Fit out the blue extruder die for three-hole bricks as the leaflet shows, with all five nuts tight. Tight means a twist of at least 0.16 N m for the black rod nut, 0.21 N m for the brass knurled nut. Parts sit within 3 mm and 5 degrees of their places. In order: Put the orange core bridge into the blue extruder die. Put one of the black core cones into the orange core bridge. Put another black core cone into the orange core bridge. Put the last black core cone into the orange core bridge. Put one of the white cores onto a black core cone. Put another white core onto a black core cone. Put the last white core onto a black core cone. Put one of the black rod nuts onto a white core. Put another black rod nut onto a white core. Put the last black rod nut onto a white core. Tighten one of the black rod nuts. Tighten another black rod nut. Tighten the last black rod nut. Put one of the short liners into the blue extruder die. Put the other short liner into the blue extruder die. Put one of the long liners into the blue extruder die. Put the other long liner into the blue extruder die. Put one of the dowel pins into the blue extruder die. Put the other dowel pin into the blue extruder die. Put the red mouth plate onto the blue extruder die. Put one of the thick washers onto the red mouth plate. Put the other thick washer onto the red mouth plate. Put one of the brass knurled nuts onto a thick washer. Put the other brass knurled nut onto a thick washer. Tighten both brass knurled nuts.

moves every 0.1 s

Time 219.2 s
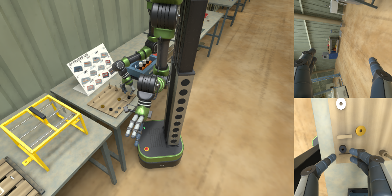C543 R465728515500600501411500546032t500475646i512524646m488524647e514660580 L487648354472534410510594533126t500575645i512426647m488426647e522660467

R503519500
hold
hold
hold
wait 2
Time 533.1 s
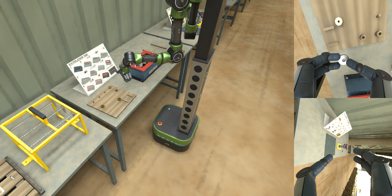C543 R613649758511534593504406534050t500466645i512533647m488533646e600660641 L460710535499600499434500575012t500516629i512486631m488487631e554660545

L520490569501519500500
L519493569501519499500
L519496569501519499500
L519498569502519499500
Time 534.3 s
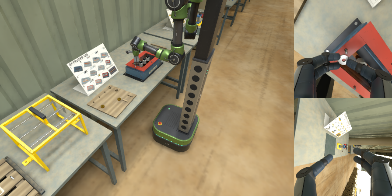C543 R613649758511534593504406534050t500466645i512533647m488533646e600660641 L478710596500600499486501599012t500516629i512486631m488487631e556660537

L503503508
L501501502501501500500
hold
Lt500496497i500502499m500502499
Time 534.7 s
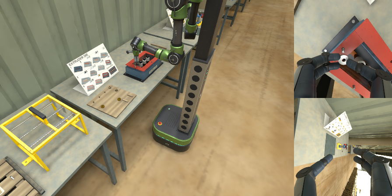C543 R613649758511534593504406534050t500466645i512533647m488533646e600660641 L478710598500600500488500599012t500516629i512486631m488487631e555660537

hold
hold
hold
hold
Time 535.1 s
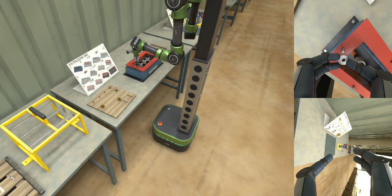C543 R613649758511534593504406534050t500466645i512533647m488533646e600660641 L478710598500600500488500599012t500515628i512485631m488486631e555660537

hold
hold
hold
L501500498
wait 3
L500500499
L499501498500500501500
L498503498501500501500
L497504498501500502500
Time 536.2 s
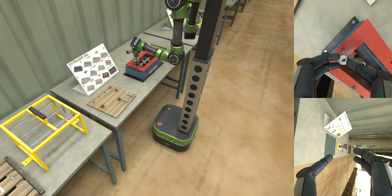C543 R613649758511534593504406534050t500466645i512533647m488533646e600660641 L478711597500600500488500599012t500515628i512485631m488486631e555660537

L497505498
L497505497501500502500
L497505497
L497505497502500501500
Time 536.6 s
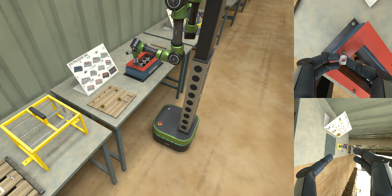C543 R613649758511534593504406534050t500466645i512533647m488533646e600660641 L476713597498600501488498599012t500515628i512485631m488486631e556660537

L498505498
L499506498501500501500
L500507499
L500507499
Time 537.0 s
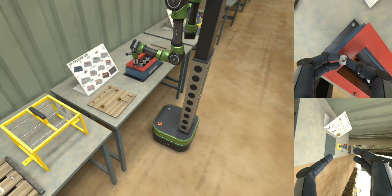C543 R613649758511534593504406534050t500466645i512533647m488533646e600660641 L476714597497600503488497599012t500515628i512485631m488486631e556660537

L500506499
L501507499
L501507499
L501507499
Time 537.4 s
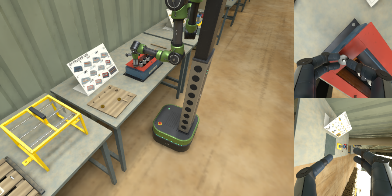C543 R613649758511534593504406534050t500466645i512533647m488533646e600660641 L475717597497600503488497599012t500515628i512485631m488486631e556660537

L500506498
L500506498
L500506498
L501507499
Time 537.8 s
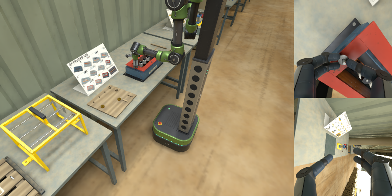C543 R613649758511534593504406534050t500466645i512533647m488533646e600660641 L475719597497600503488497599012t500515628i512486631m488487631e556660537

L501506499
L501504498t500497499
L500502498
hold
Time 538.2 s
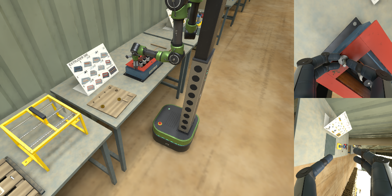C543 R613649758511534593504406534050t500466645i512533647m488533646e600660641 L475721597497600503488497599012t500516628i512486631m488487631e556660537

hold
Lt500498499i500501499
Lt500499500i500501500m500501500
Lt500501500i500499500m500499500
Lt500502500i500497500m500497500
Lt500504500i500496500m500496500
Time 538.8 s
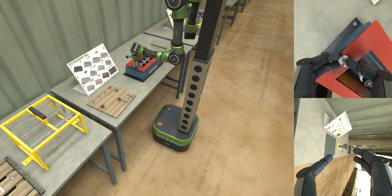C543 R613649758511534593504406534050t500466645i512533647m488533646e600660641 L475721597497600503488497599015t500517628i512484631m488485631e556660537

Lt500505500i500495500m500495500
Lt500506501i500495500m500494500
Lt500505501
L501497500t500501501
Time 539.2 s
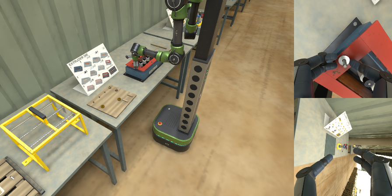C543 R613649758511534593504406534050t500466645i512533647m488533646e600660641 L475721597497600503488497599026t500523629i512479631m488480631e556660537

L501488500
L501477499
L501464499
L501458499
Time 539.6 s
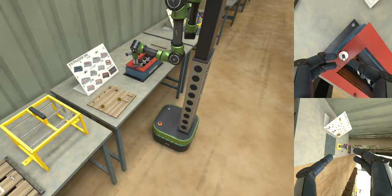C543 R613649758511534593504406534050t500466645i512533647m488533646e600660641 L475713597497600503488497599026t500522629i512479631m488479631e556660537

L501467499
hold
hold
L500498499
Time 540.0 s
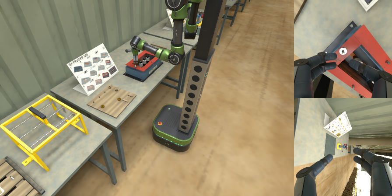C543 R613649758511534593504406534050t500466645i512533647m488533646e600660641 L476707597497600503488497599026t500522629i512479631m488479631e556660537

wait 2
Lt500502502i500498502m500498502
Lt500514512i500487511m500487511
Lt500533517i500468517m500468517
Lt500544514i500460514m500460514
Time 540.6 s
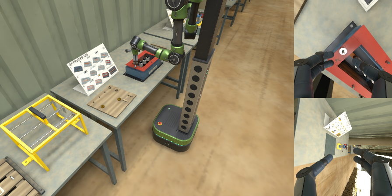C543 R613649758511534593504406534050t500466645i512533647m488533646e600660641 L475707597497600503488497599054t500537641i512465642m488465642e556660537

Lt500537505i500465506m500465506
Li500480500m500480500
Lt500509498i500488498m500488498
Lt500504499
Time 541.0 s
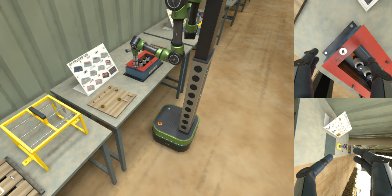C543 R613649758511534593504406534050t500466645i512533647m488533646e600660641 L475707597497600503488497599124t500573646i512431648m488431648e556660537

hold
L499497495t500492499i500508499m500508499
L497491487500499500500t500488500i500511500m500511500
L492488473500498500500t500489499i500510499m500511499
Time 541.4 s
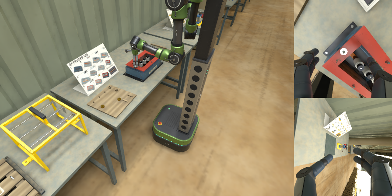C543 R613649758511534593504406534050t500466645i512533647m488533646e600660641 L475706595497600503487497599116t500568646i512435647m488435647e556660538

L486489456500496499500t500489499i500510499m500511499
L482492442500495499500t500488500i500511500m500511500
L479495434499495499500t500487500i500512500m500512500
L478498431499495499500t500487500i500512500m500513500
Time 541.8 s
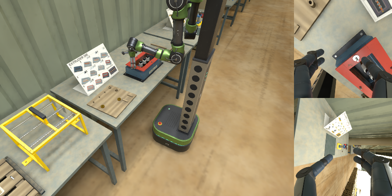C543 R613649758511534593504406534050t500466645i512533647m488533646e600660641 L470703582497600503483497599093t500555645i512445647m488446647e557660540

L478501430499495499500t500488500i500512500m500512500
L478505430499494500500t500488500i500512500m500512500
L478509431498494500500t500488500i500512500m500512500
L478513431498494499500t500488500i500512500m500512500
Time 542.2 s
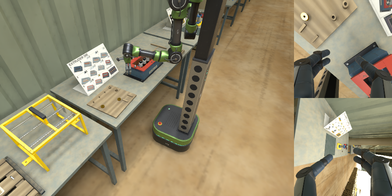C543 R613649758511534593504406534050t500466645i512533647m488533646e600660641 L462704559498600503477497597063t500540645i512460647m488461647e552660543

L478516432498495499500t500489500i500512500m500511500
L478520433499495499500t500497500i500502500m500502500
L478523434499495500500t500494499i500504499m500505499
L479526435499495500500t500499500i500501500m500501500
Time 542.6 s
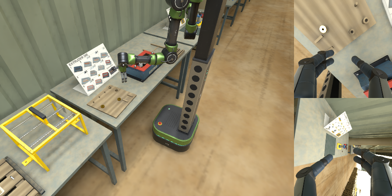C543 R613648758511534593504406534050t500466645i512533647m488533646e600660641 L454710536499600502471498596043t500530645i512470647m488470647e541660541

L480530436498494499500t500496499i500504499m500503499
L483535444498494499500t500499500i500503500m500502500
L487540456498495499500t500498500i500501500
L492540470499496500500t500495500i500503500m500503500
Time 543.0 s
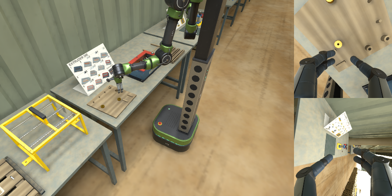C543 R613648758511534593504406534050t500466645i512533647m488533646e600660641 L447720516500600501465499594037t500527645i512473646m488473646e530659535

L496536484499497500500t500499500i500501500m500500501
L499527494t500502500
hold
hold
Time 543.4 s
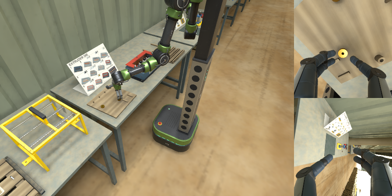C543 R613648758511534593504406534050t500466645i512533647m488533646e600660641 L445732510500600500462500592035t500526645i512474646m488474647e527658533

L501501500
hold
hold
L501508500500499501500
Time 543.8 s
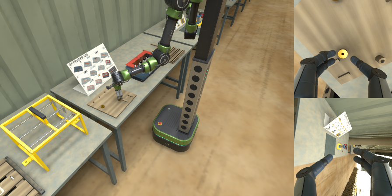C543 R613648758511534593504406534050t500466645i512533647m488533646e600660641 L445733511500600500462500592037t500527645i512474646m488473647e527658533

L502516501
L502521501
L501519501
L501513500
